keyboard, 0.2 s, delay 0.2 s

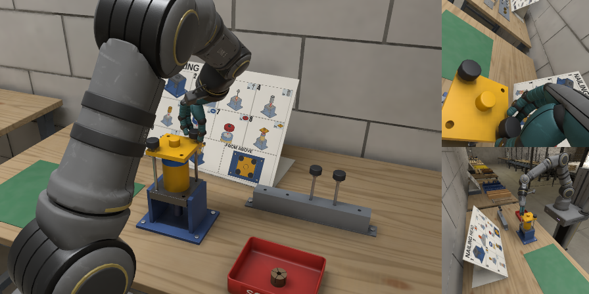R -55 384 781, 2 100 -1, -58 1 81, 31, tips 13 17 105, 20 61 105, 5 61 106. Base. Camera 605, 0 47 88, 100 0 0

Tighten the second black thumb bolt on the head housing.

> d1 w1 q24
